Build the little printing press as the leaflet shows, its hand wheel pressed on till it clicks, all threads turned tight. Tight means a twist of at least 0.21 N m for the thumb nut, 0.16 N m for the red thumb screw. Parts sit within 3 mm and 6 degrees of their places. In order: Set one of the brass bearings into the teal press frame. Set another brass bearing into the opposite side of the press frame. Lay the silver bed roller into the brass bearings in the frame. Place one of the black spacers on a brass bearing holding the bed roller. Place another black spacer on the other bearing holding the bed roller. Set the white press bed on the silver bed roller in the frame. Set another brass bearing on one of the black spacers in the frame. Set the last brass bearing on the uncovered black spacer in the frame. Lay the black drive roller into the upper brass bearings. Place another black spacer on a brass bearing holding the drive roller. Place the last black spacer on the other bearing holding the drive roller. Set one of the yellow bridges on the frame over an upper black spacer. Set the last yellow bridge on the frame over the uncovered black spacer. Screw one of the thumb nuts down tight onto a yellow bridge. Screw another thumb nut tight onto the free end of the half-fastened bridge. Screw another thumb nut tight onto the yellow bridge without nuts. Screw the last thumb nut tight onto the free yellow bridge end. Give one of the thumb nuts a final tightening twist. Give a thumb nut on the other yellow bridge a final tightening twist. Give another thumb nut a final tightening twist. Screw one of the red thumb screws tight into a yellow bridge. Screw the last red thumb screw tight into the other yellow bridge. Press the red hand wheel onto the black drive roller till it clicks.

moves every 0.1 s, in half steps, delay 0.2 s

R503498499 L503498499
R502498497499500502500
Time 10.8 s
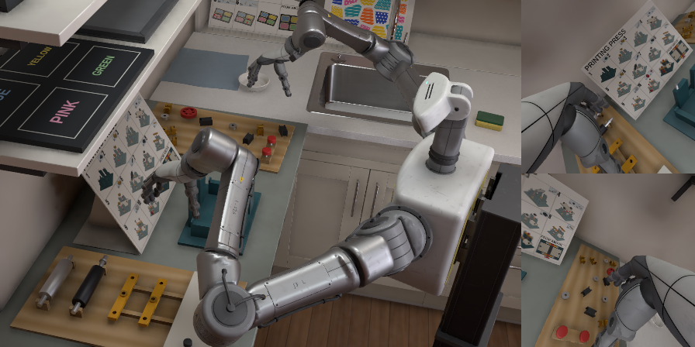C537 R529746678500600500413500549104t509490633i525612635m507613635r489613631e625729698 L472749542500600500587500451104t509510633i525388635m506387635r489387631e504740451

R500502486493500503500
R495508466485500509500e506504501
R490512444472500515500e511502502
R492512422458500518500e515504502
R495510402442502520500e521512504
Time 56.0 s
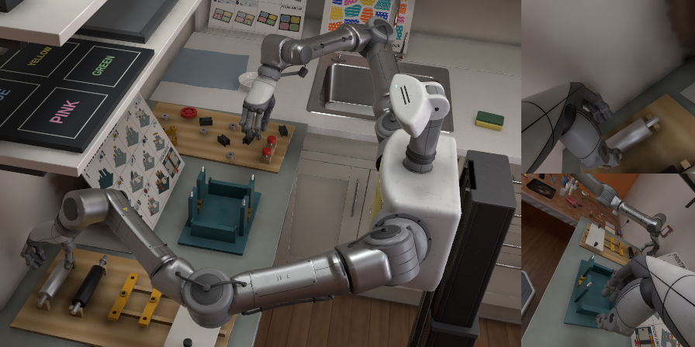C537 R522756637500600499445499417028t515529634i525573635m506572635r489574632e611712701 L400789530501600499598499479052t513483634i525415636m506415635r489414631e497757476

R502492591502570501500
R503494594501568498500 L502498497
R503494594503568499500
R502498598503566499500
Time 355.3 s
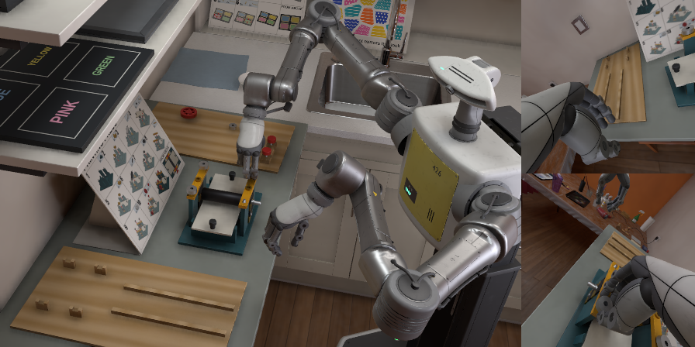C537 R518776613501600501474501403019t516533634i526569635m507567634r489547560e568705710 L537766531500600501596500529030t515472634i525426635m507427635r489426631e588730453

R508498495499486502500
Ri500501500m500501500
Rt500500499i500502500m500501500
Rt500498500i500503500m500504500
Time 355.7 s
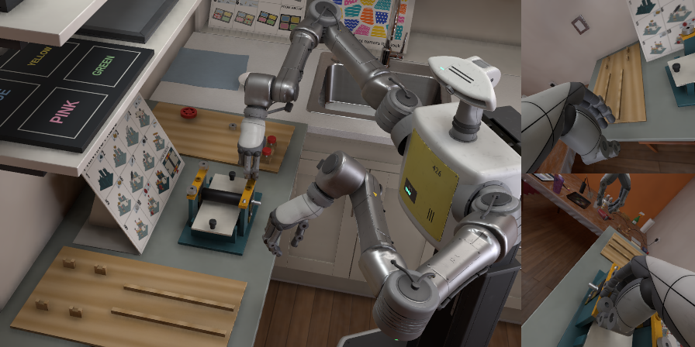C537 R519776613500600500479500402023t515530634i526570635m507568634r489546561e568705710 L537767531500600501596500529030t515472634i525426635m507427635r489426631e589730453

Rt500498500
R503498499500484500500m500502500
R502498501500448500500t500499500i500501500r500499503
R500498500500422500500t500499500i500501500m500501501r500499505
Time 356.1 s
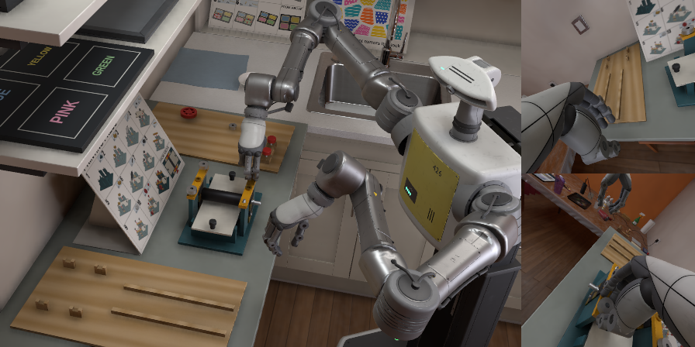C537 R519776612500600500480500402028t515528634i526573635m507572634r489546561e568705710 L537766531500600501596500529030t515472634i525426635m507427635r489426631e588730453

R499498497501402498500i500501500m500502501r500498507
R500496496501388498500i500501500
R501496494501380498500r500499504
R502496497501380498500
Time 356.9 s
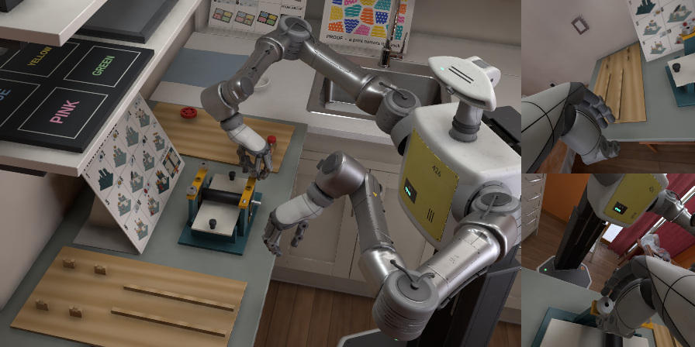C537 R519776613500600499593500463031t515527634i526574635m507574635r489543571e542711688 L537767531500600501596500529030t515472634i525426635m507427635r489426631e588730453

R504498498504404500500i500495500m500495500e468498438
R504498498504440500500t501503500i500496500e483484456
R504496500503480502500t500504499i499498499m500499499
R502496501502514501500t501512497i499494498m500496498r500500497
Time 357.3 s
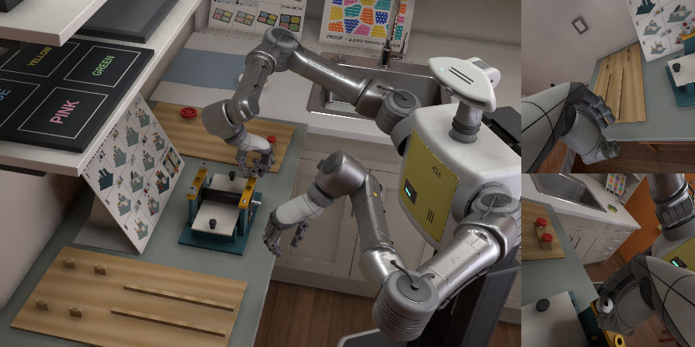C537 R519776612501600499590500543024t515530634i526570635m507570635r489543571e534712674 L537767531500600501596500529030t515472634i525426635m507427635r489426631e588730453

R502498501502556501500t502520494i498491497m500492497e509494515
R502500501502594501500t502520493i499491497r500500497
R503498502500614500500t502521493i498489497m499492497r500500497
R504498505497620501500t501520493r500500497
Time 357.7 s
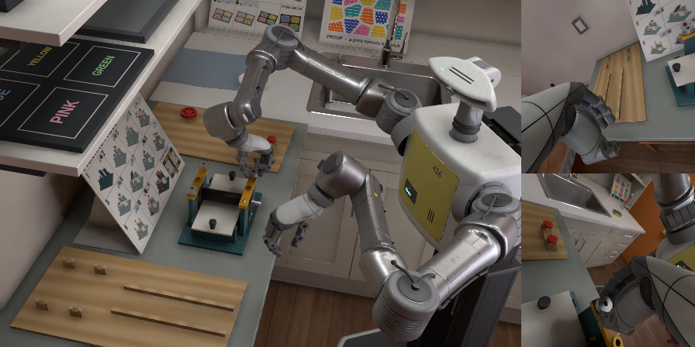C537 R519776612500600500590500543020t516532634i526569635m507568634r489543569e534709674 L537766530500600501596500529030t515472634i525426635m507427635r489426631e588730453

R505498503499622502500t501521493r500500497
R505498503500622500500t501521493i499490497r500501497
R506498501498622499500t501520494m500494498r500501497e576484578
R506498501497620501500t501519494i499491497m500495498r500501497
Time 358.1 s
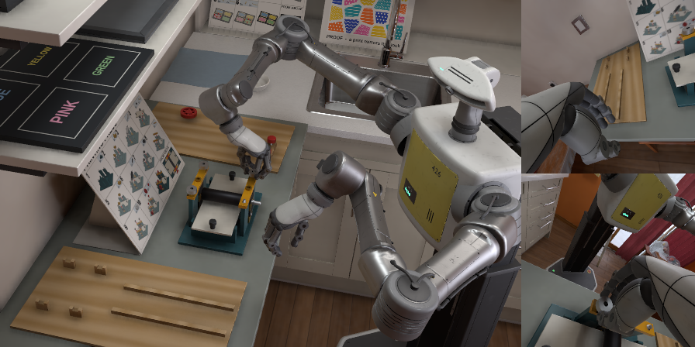C537 R518776612499600501588501452018t516533634i525568635m506566634r489543565e544709689 L537767531500600501596500529030t515472634i525426635m507427635r489426631e588730453

R508498503499612502500t501518495i499492498r500501498
R509500501499600502500t500517495m500496499
R507500500497588501500t500516495i499492498r500502499
R508498498496568502500t500515496i499492498
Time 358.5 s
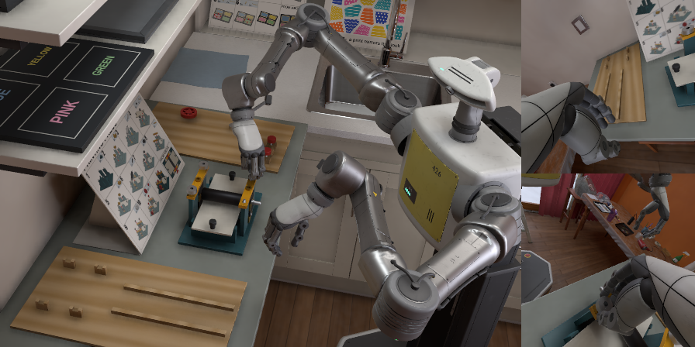C537 R518776613500600502521502402018t516533634i525568635m506566634r489545561e560705704 L537766531500600501596500529030t515472634i525426635m507427635r489426631e588730453

R509498496496542502500t500511497i499494499m500497499
R509500496499508502500t500504499i500498499m500499499r500499500
R508500498500476500500t500501500i500501500m500500499r500499501e485492486
R507500497500446500500t500499500m500501500
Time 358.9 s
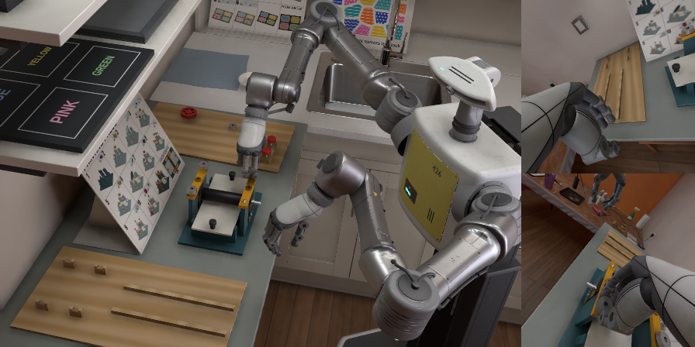C537 R518776613500600500471500404019t516532634i526568635m506567634r489547560e568706711 L537766531500600501596500529030t515472634i525426635m507427635r489426631e588730453

R506498499500422500500i500501500e453508470
R503498499500408500500t500499500m500501500
R501498498501394498500t500497500i500503500m500502500
R502498497501384498500t499496500i500504500m500504500
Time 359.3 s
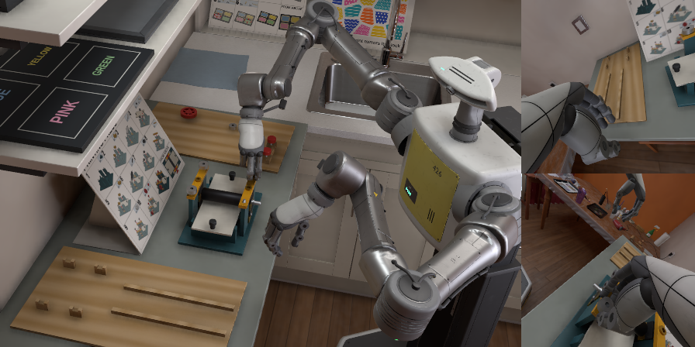C537 R519776613499600500505500400023t515531634i526570636m506569634r489546561e564705707 L537766530500600501596500529030t515472634i525426635m507427635r489426631e589730453

R503496495501380498500i500503500e411518413
R503496495501378498500r500498503
R502496497503380499500m501501501r500499506e425518408
R502498497503380499500t501504500i500497500m501499501r500498509e438512411
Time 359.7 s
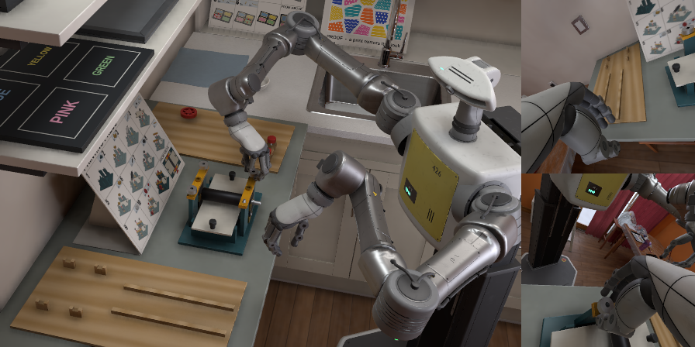C537 R519776613499600499577500436030t515527634i526574635m506573634r489546561e548709694 L537767531500600500596500529030t515472634i525426635m507427635r489426631e588730453

R501498498503380502500t501505500i500495500m501496500
R502498497503392502500t501505500i500495500m500495500e461506431
R502498497504424500500t500502500i500499500m500499500e477492450
R503498499503464502500t501509498i499497499m500497499r500500499e490482468
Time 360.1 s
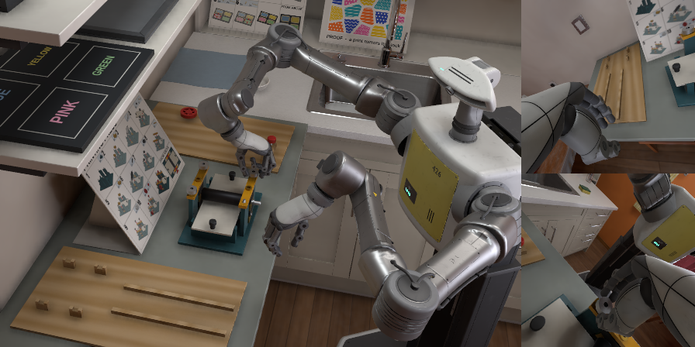C537 R519776612500600498598500520026t515530634i526571635m507572635r489543570e536712678 L537767531500600501596500529030t515472634i525426635m507427635r489426631e588730453

R503498502503502502500t501517495i498492497m500494497r500500497
R503498502502538501500t502519494i498490497m500492497r500500497
R501498503502580501500t501515495i499493498m500496498r500500497e518496532
R502498504502610501500t501516495i499492498r500500497
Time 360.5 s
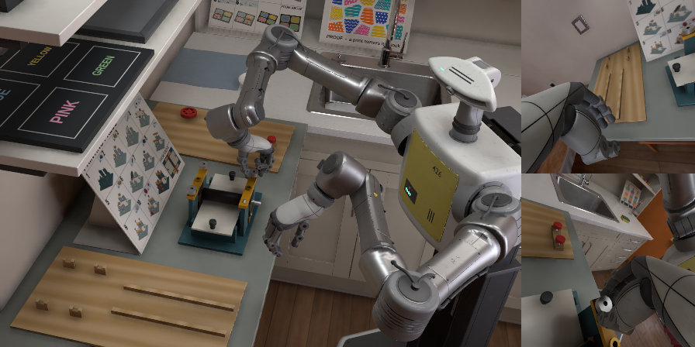C537 R519776612500600500587500550020t516532634i525570635m507568634r489543570e533710672 L537767530500600501596500529030t515472634i525426635m507427635r489426631e588730453

R504498505500620500500t501518494i499491497m499495498r500500497
R505498503500622500500t501520493i499491497r500501497
R505498503500622500500t501521493r500501497
R507498504497622501500t501521493r500501497e574488582
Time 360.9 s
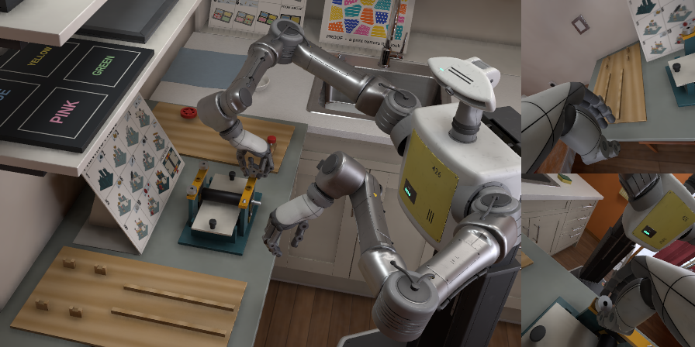C537 R519776612500600501598500482019t516532634i525569635m507567634r489543566e539709683 L537767530500600501596500529030t515472634i525426635m507427635r489426631e588730453

R508498503497622501500t501521493e581482577
R509498501497618501500t501520493r500501498
R509498501499604502500t501520493
R509498501499594502500t501520493r500502499
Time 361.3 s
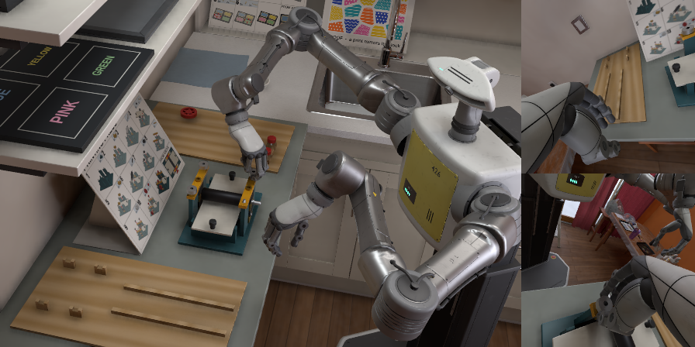C537 R518777612500600501557501418019t516533634i526569635m506566633r489544562e554706700 L537767531500600501596500529030t515472634i525426635m507427635r489426631e588730453

R511498497497576501500t500519493
R510496495497554501500t500518494
R510498495497522501500t500509498i499496499m500498499
R510498495497490501500t500501500i500501500m500499500r500499500
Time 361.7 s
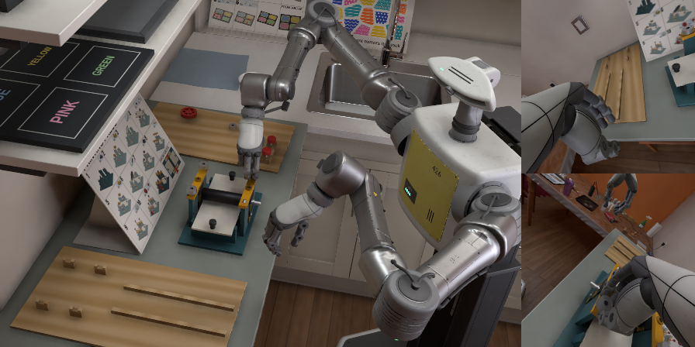C537 R518776613500600501481501402019t516533633i526569635m506567634r489547560e567705709 L537766531500600501596500529030t515472634i525426635m507427635r489426631e589730453

R509496494500480500500t500500499m500501500
R508496495500488500500t500500499i500501500
Ri500502500m500501500
R503498499t500501500i500502500m500502500
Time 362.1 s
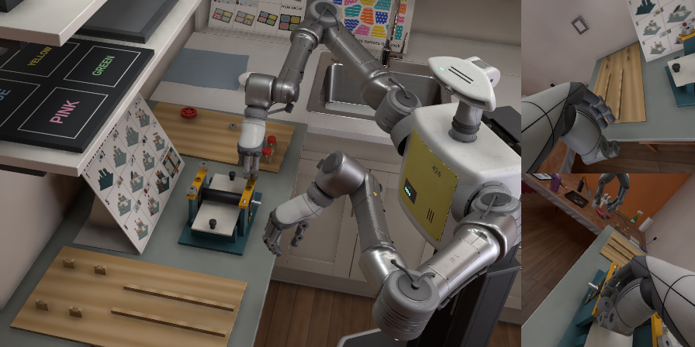C537 R519776613500600500479500402022t515531634i525570635m506568634r489546560e568705710 L537766531500600501596500529030t515472634i525426635m507427635r489426631e589730453

Rt500500499i500502500m500503500
R500500500500478500500t500499500i500501500
R500500500502442501500t500499500m500501500
R500498500500418500500m500501500r500499503
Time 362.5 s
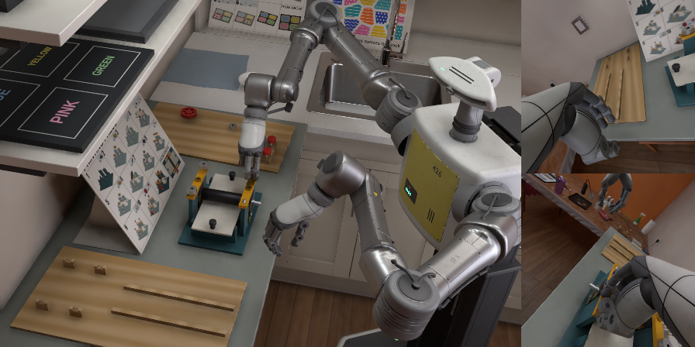C537 R519776612500600500480500402026t515530633i525572635m506570634r489546560e567705710 L537766531500600501596500529030t515472634i525426635m507427635r489426631e588730453

R501496498500400500500t500499501i500501501m501502501r500499506
R502496497501386498500t500499501r500499506
R503496495501380498500i500501500r500499505
R501496494501380498500t500499500m500501500r500499504e415520414
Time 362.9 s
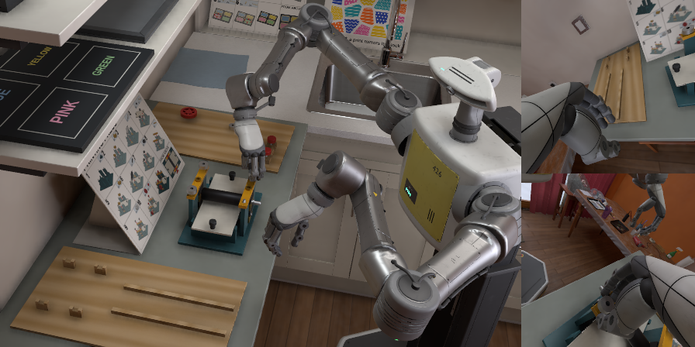C537 R519777613499600500524500403028t515529633i525573635m506572634r489545562e558707703 L537766531500600501596500529030t515472634i525426635m507427635r489426631e588730453

R502496497501380498500i500501500r500499503
R502498497503378499500t500501500i500499500m500499500r500500503e433512408
R502500497503378499500t501504500i500496500m500496500
R502496497504384500500e455508425
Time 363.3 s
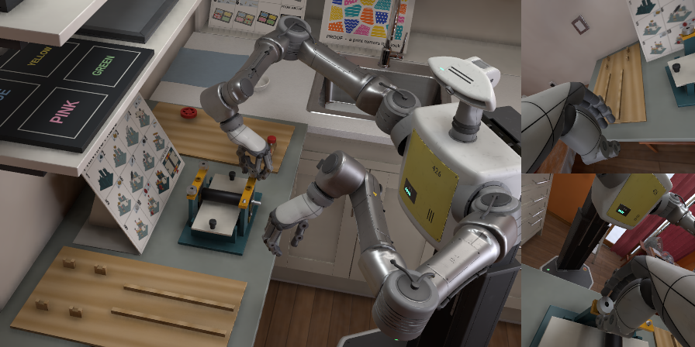C537 R518776613499600499594500467031t515527634i525574635m507574635r489543570e542711688 L537767531500600501596500529030t515472634i525426635m507427635r489426631e588730453

R504496498504410500500t501504500i500496500m500496500e471496441
R504496498502446501500i500499500m500499500e487482461
R504498500502486501500t501510497i499495498m500496498r500500498
R503498502502522501500t501518494i499491497m500493497r500500497
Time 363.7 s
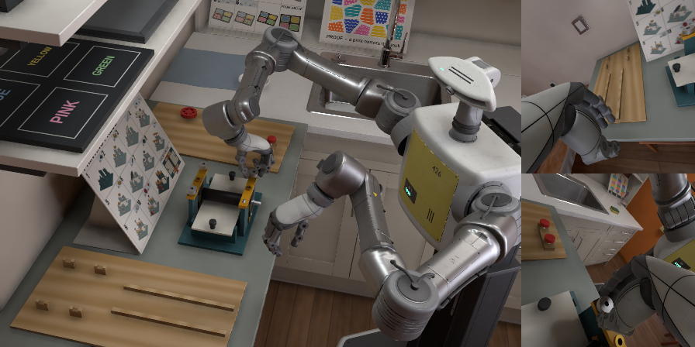C537 R518776612500600499589500545023t515531634i526570635m507570635r489544572e534712674 L537766530500600501596500529030t515472634i525426635m507427635r489426631e588730453

R502500501502564501500t502520493i499490497m500492497r500500497e511496521
R502498501500600500500t502521493i499490497m500493497r500500497
R502498504500618500500t501520493r500500497
R504498505500622500500t501520494m499493498r500500497
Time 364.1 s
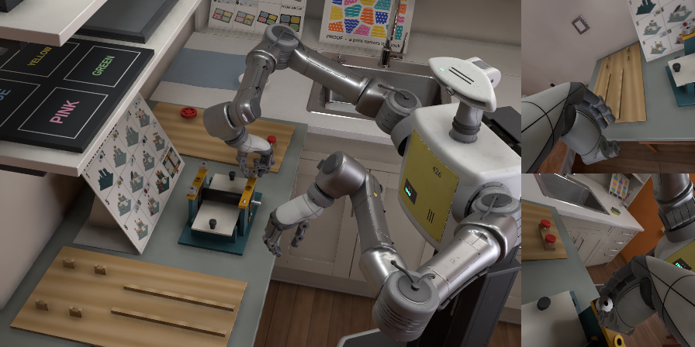C537 R519776612500600500594500533019t516534633i526569635m507567634r489544569e535709674 L537767530500600501596500529030t515472634i525426635m507427635r489426631e588730453

R505498503500622500500t501520494r500500497
R505498503497622501500t501520493r500501497e569488581
R506498501497622501500t501520494m500494498r500501497
R508498503497620501500t501520494i498491498m500495498r500501497
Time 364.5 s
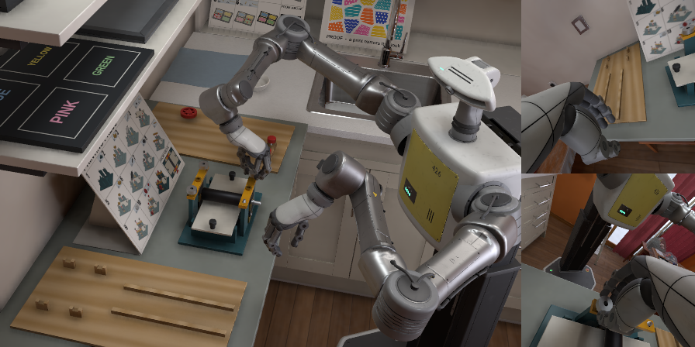C537 R518777612500600501586501449018t516533634i526568635m506566634r489544565e544708690 L537767531500600501596500529030t515472634i525426635m507427635r489426631e588730453

R508498503497610501500t501519494r500501498
R507500500497598501500t501518494i498492498
R508500498497584501500t501516495m500495498r500501499
R508498498497562501500t500515495
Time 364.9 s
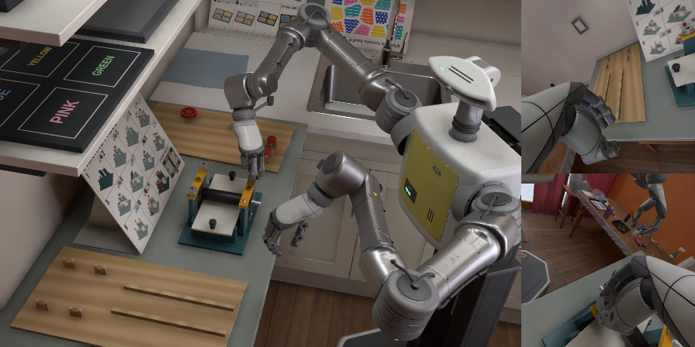C537 R518776613500600501517501401018t516534634i525569635m506567634r489545561e561706705 L537766531500600501596500529030t515472634i525426635m507427635r489426631e588730453

R507498497499536502500t500510497i500495498m500497499
R508498495499502502500t500502500i500499500m500499500e499494497
R507500497500470500500t500501500i500501500m500501500r500499501
R506500499500440500500t500500499
